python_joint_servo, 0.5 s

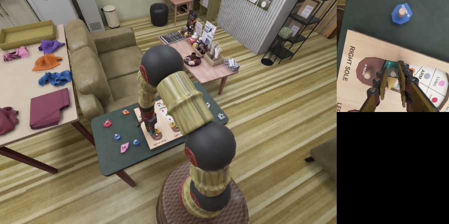R joints -2 19 40 100 0 21 76, 507 14 55, 0 0 -100, 96 27 0, 21. Torso joints 287. Base. Camera 40 156 967, 49 -28 -83, -50 -87 0
arm.servo_j([-0.028, 0.336, 0.704, 1.739, -0.003, 0.360, 1.324])
arm.gripper.move(0.021)
torso.move(0.287)
base.move(0.000, 0.000, 0.000)

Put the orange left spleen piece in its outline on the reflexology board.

arm.servo_j([-0.028, 0.298, 0.686, 1.757, -0.003, 0.398, 1.325])
